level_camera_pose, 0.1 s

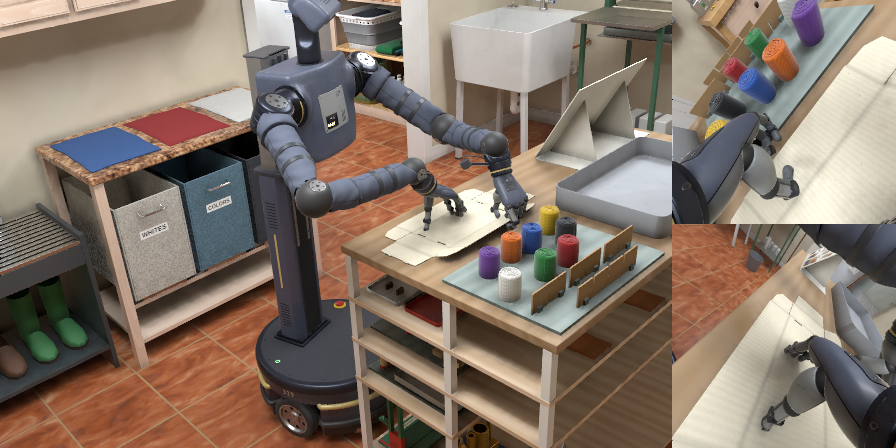R 218 959 1866, 4 100 1, 77 -4 64, 96, tips 14 -12 123, 21 105 124, 3 107 125, -13 106 122, -28 105 102. L 384 953 1795, -6 99 14, -37 -16 91, 25, tips 17 -19 106, 16 -75 107, 6 -43 75, -10 -40 67, -22 -39 60. Base. Camera 973, -4 45 89, 100 9 0
R554740717504600501577496564096t500500500i500500500m500500500r500500500l500500500 L596738699494599514463484591025t500500500i500500500m500500500r500500500l500500500 B500500500

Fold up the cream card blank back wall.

R553746715501600500577499564089t501511503m500488503 L597740698494599514462484591025
